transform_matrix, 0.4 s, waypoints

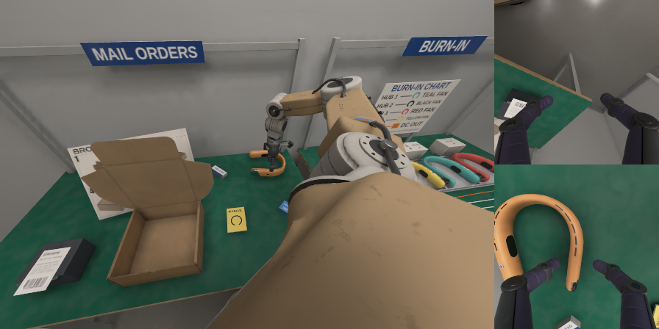R 294 -629 89, 5 -9 -99, -56 82 -11, 46, tips 0 -32 146, 0 31 147. L 482 360 226, 34 6 -94, 14 98 11, 67, tips 0 42 146, 0 -42 147. Base. Head -57 42. Camera 62 -71 632, 40 -62 -68, -83 -55 0
right matrix: -0.824 -0.563 0.055 0.294 -0.566 0.819 -0.090 -0.629 0.006 -0.105 -0.994 0.089; gripper: 0.046; thumb: 0.000 -0.032 0.146; index: 0.000 0.031 0.147
left matrix: -0.930 0.138 0.339 0.482 0.167 0.984 0.060 0.360 -0.326 0.112 -0.939 0.226; gripper: 0.067; thumb: 0.000 0.042 0.146; index: 0.000 -0.042 0.147
base: 0.000 0.000 0.000
head: -0.988 0.740

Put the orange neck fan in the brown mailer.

right matrix: -0.825 -0.562 0.061 0.298 -0.565 0.820 -0.085 -0.634 -0.002 -0.104 -0.995 0.029; gripper: 0.036; thumb: 0.000 -0.027 0.146; index: 0.000 0.026 0.147
left matrix: -0.930 0.138 0.340 0.483 0.167 0.984 0.059 0.360 -0.326 0.112 -0.939 0.226
